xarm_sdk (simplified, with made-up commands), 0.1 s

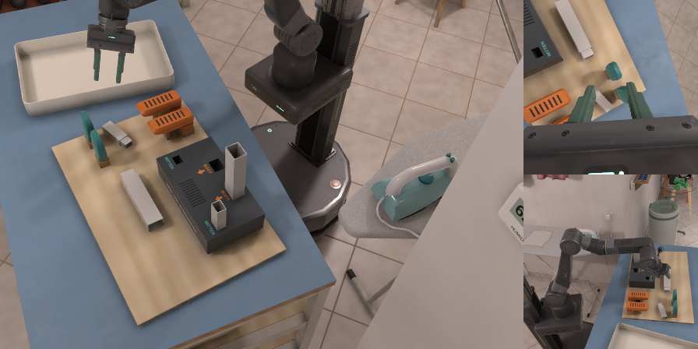R 693 -84 294, 42 22 -88, 79 -56 24, 42. Base. Camera 1171 887 1278, -45 -40 -80, -72 69 6
arm.set_servo_cartesian([693.5, -84.0, 294.4, 164.5, -24.2, 61.1])
arm.set_gripper_position(327)
base.move(0.0, 0.0, 0.0)

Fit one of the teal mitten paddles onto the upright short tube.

arm.set_servo_cartesian([711.2, -113.6, 254.0, 168.8, -19.1, 66.6])
base.move(0.0, 0.1, 0.0)
